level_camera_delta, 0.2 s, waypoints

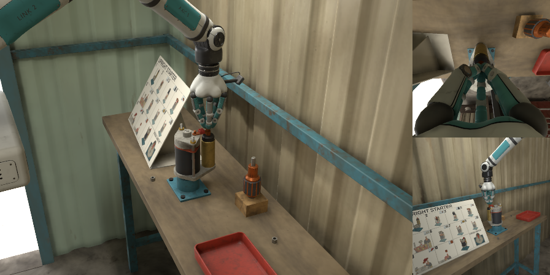R 7 539 1166, 0 100 0, -53 0 -85, 6, tips 0 -10 149, 10 -3 151, 6 9 151, -7 9 151, -10 -3 150. Camera 757, 0 45 89, 100 0 0

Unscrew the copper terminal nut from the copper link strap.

R499510500500449500494t500506495i491503492m493490492r505493493l507502494
